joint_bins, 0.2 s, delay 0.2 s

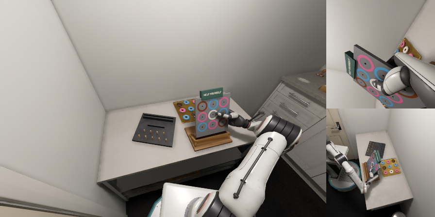R joints 38 64 73 29 132 -76, 624 -120 204, -27 93 24, 91 33 -26, 5, tips 28 52 176, 32 79 179, 5 75 177, -18 71 172, -39 74 155. Torso joints 529. Base. Head 8 45. Camera 24 166 799, 71 10 -70, 13 -99 0

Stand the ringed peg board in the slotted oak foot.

127 129 128 127 125 128 0 128 128 128 128 128 128 128 128 128 128 128 128 128 128 128 128 128 128 128 128 128
